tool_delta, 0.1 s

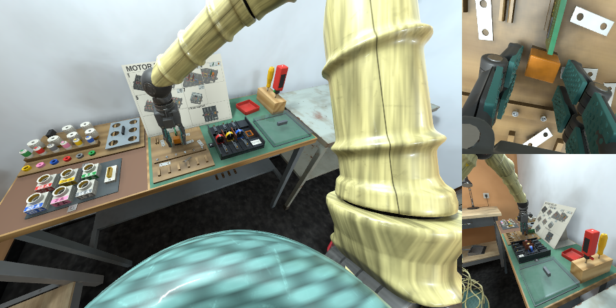R -229 436 481, -1 100 0, 96 0 29, 44. Camera 482, 0 74 67, 100 0 0

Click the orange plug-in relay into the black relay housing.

R501500502
